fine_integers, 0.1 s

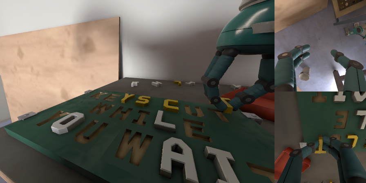R 395 -81 52, 1 3 -100, -5 100 2, 5, tips 0 -10 145, 12 13 146, -12 11 147. L 252 636 152, 0 0 -100, -43 -90 0, 56, tips 0 37 145, 12 -35 147, -12 -36 146. Base. Camera 184 31 132, 88 32 -34, 34 -94 0
39466,-8081,5191,-716,31263,391,538,0,-1022,14500,1152,1336,14604,-1151,1115,14684,25150,63647,15237,-30608,6931,-44,5602,0,3737,14537,1152,-3541,14662,-1151,-3609,14638,0,0,0

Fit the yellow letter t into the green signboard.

39342,-8068,4362,-1206,31172,656,0,0,221,13881,1152,450,14262,-1152,64,14210,25173,63658,15268,-30608,6931,-44,5594,0,3709,14533,1151,-3606,14672,-1152,-3629,14628,3,21,0
